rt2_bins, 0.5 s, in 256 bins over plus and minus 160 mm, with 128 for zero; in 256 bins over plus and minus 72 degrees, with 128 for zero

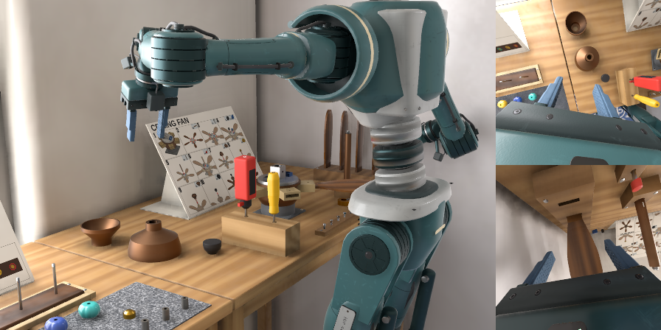R 257 -664 914, 87 0 -49, 0 100 0, 94. L 448 297 1102, 31 -14 -94, -43 -90 0, 58. Base. Camera -518 1308 1358, 55 -80 -23, -83 -56 -1

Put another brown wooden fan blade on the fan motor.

0 163 128 108 128 127 126 45 128 128 128 128 128 128 121 128 128 128
